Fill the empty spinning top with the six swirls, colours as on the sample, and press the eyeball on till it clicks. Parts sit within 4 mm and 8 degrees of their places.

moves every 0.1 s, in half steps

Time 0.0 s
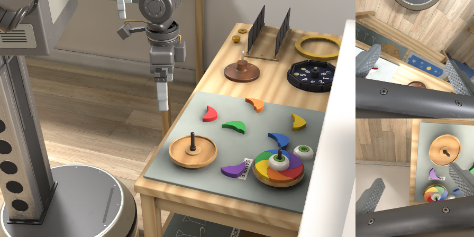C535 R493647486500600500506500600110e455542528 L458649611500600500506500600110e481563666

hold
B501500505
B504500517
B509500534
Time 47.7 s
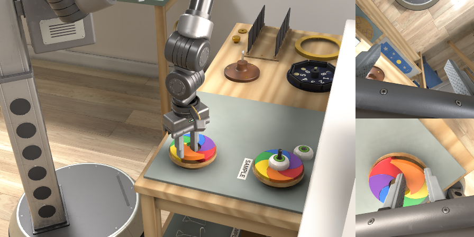C535 R504704503500600500419500442033e522585537 L464649643500600500466500594110e463563703

R500512500
R500512500
R500512500
hold
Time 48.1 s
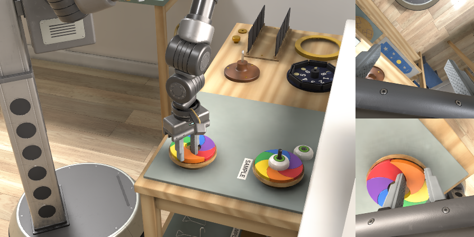C535 R504706503500600500419500442033e523588537 L464649643500600500466500594110e463563703

R500504500
hold
hold
hold
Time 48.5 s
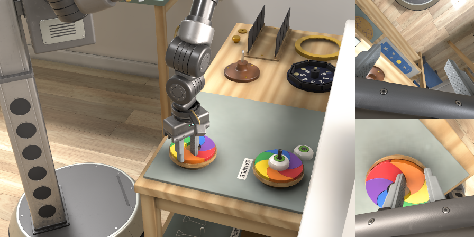C535 R504707503500600500419500442033e523588536 L464649643500600500466500594110e463563703

R500498500500500500513
hold
hold
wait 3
R500490500
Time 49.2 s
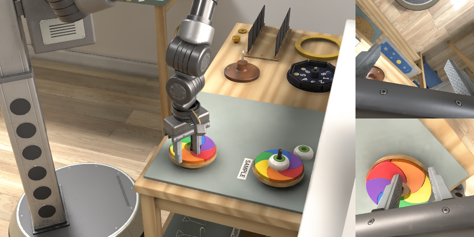C535 R504706503500600500419500442046e523588537 L464649643500600500466500594110e463563703

R502478501500502500500
R512472504500506500500
R530474507499512502500
R562482512499524502500
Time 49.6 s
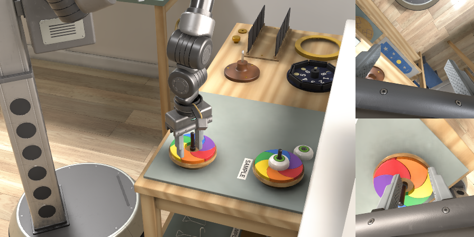C535 R506702504500600500416500445046e522584539 L464649643500600500466500594110e463563703

R591492522500536500540e500488540
R611502532500546500540e501492538
R624506539500550500540e505510546
R626510543500552500540e512536554
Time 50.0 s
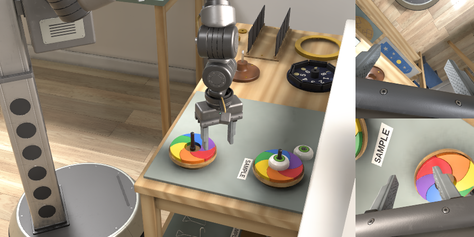C535 R527701509500600500404500471067e522583548 L464649643500600500466500594110e463563703

R625516544500554500540e515552554
R625522540500554497529e516566545
R625526534500554497500e516576525
R621524522501550498500e515574494
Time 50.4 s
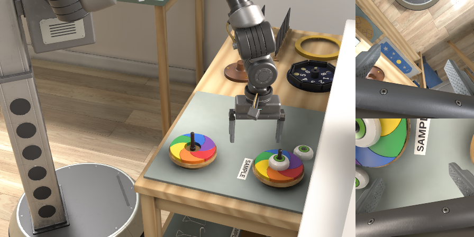C535 R552705517500600500400500507110e525595557 L464649643500600500466500594110e463563703

R618522509500544500500e513572467
R602516497500534500500e509566452
R583510493501522498500e507554445
R552504491501512498500
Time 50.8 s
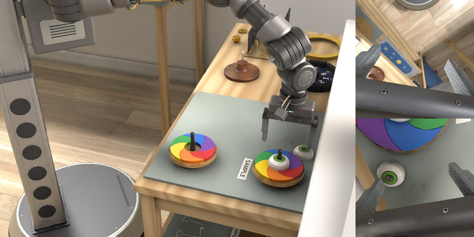C535 R571709519499600500404499530110e527608549 L464650643500600500466500594110e463563703

R528498493
R510500497500502497500
hold
hold
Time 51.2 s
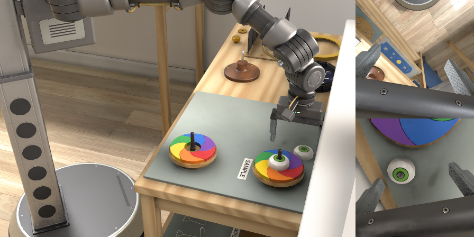C535 R576709518500600500406500533110e527610545 L464649643500600500466500594110e463563703

hold
hold
R500510497
R498522499
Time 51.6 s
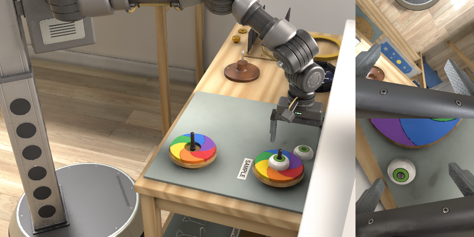C535 R576710518500600500406500533110e527610545 L464649643500600500466500594110e463563703

R498530499
R500528500
R500520500
R500510500
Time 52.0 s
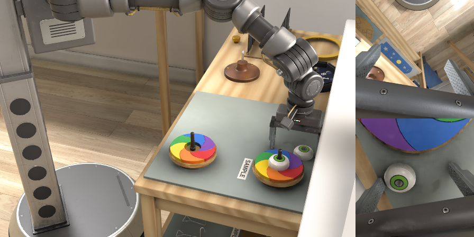C535 R576715517500600500406500533110e527615544 L464649643500600500466500594110e463563703

hold
hold
R500500500500500500460
R500500500500500500460
R500500500500500500460
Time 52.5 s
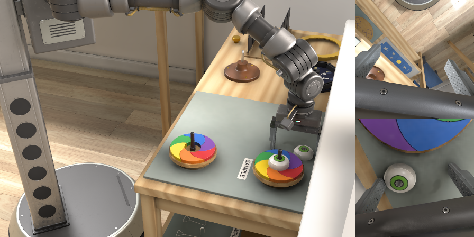C535 R576715517500600500406500533108e527615544 L464649643500600500466500594110e463563703

R500498500500500500460
R500498500500500500460
R500498500500500500467
hold
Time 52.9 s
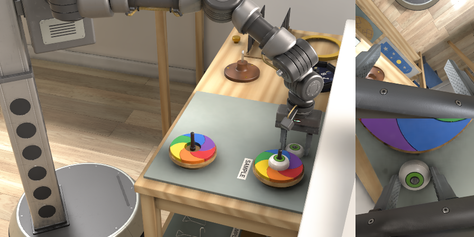C535 R576715517500600500406500533051e527615544 L464649643500600500466500594110e463563703

hold
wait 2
R497488500
R497474500
R497446500
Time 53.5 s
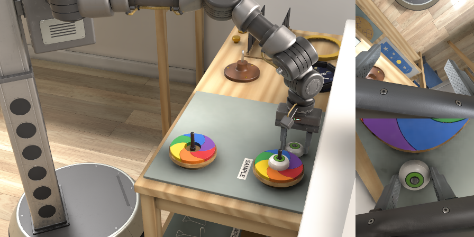C535 R576713517500600500406500533051e527613545 L464649643500600500466500594110e463563703

R490424500e499446524
R466408499
R436410499
R404428498
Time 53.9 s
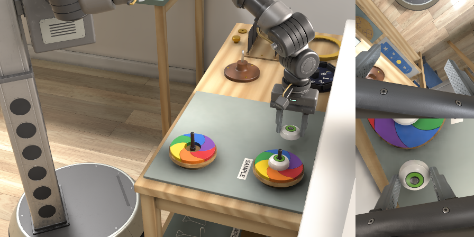C535 R572699517501600500406501533051e526600553 L464649643500600500466500594110e464563703

R382448496
R369474494
R365490493
R365500493
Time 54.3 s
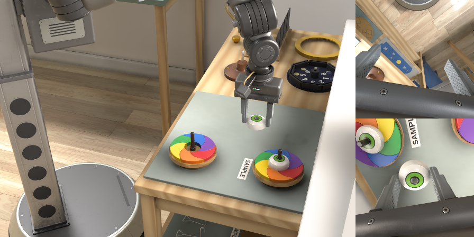C535 R546690516501600500406501533051e523591565 L464649643500600500466500594110e464563703

R366502494
R365502493e498496503
R368502495e498492489
R388504495
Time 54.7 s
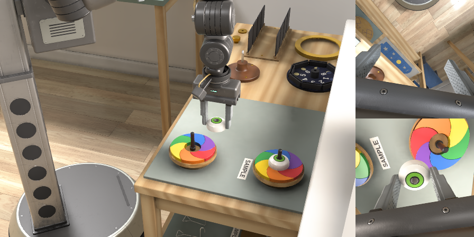C535 R520690515501600500406501533051e523590567 L464650643500600500466500594110e463563703

R411508495
R445512496
R473512499
R490510500
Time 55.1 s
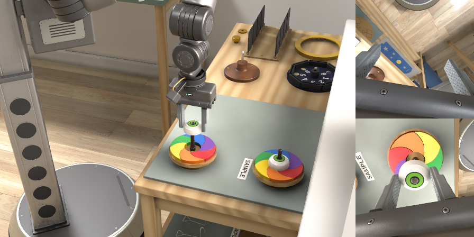C535 R508691514500600500406500533051e523591564 L464649643500600500466500594110e463563703

hold
hold
hold
R502504501
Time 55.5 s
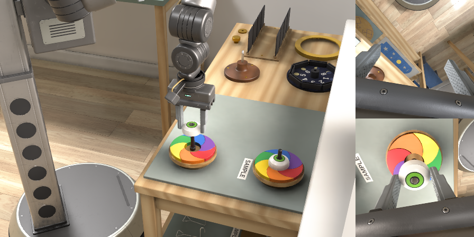C535 R507692514500600500406500533051e524591564 L464649643500600500466500594110e463563703

R502508501
R502514501
R500518500
R500528500
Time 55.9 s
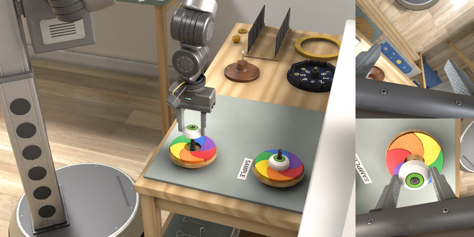C535 R507695514500600500406500533051e524594564 L464649643500600500466500594110e463563703

R500540500
R500546500
R500542500
R500534500
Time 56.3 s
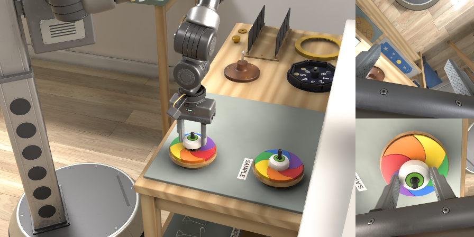C535 R508704514500600500406500533051e526602563 L464650643500600500466500594110e463563703

R500524500
R499518502
R500514500
hold
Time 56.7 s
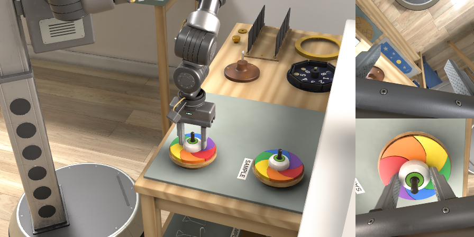C535 R508706514500600500406500533051e526605562 L464649643500600500466500594110e463563703

hold
hold
R500506500
R500500500502500501515
hold
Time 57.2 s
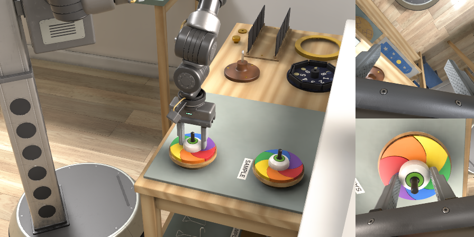C535 R508705514500600500406500533051e526604562 L464650643500600500466500594110e463563703

R499500502500500500500
hold
R499496502
R500488500
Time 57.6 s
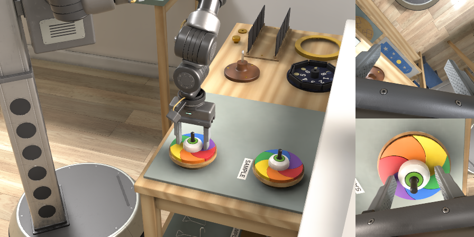C535 R507705514500600500406500533066e526604563 L464649643500600500466500594110e463563703

R500474500
R500450500
R500430500
R500412500
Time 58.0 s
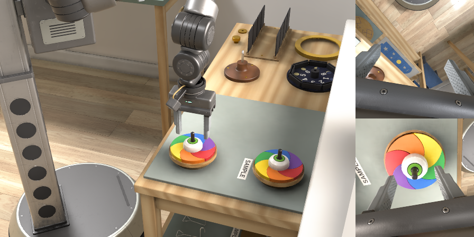C535 R508697514500600500406500533066e525596564 L464649643500600500466500594110e463563703

R498406499e476408509
R500408500
R500418500
R500438500
